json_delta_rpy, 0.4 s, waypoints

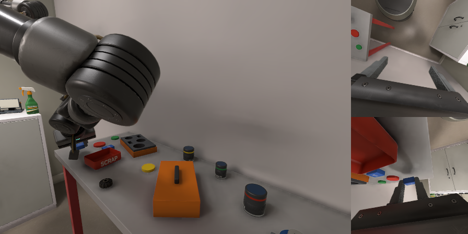R 388 -129 44, 37 64 -67, -92 36 -16, 27. L 478 289 316, 0 0 -100, 0 100 0, 110. Base. Camera 107 -760 289, 80 55 -22, 57 -82 1

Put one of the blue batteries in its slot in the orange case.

{"right": {"position": {"x": 36.0, "y": -23.6, "z": 29.0}, "rotation": {"roll": -27.9, "pitch": -14.5, "yaw": 17.5}, "grip": 0.19}, "left": {"position": {"x": 0.3, "y": 0.3, "z": -0.2}}}
